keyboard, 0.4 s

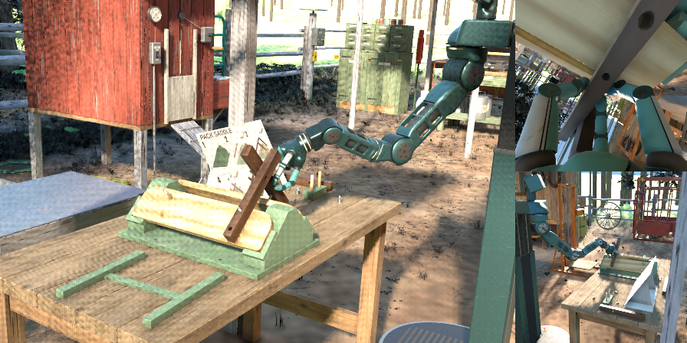R 64 471 1722, -47 65 -60, 80 4 -59, 20, tips 0 -28 153, 11 6 148, -11 6 148. Base. Camera 641, 1 25 97, 100 -4 0

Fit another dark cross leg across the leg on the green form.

> a1 f2 s1 x15
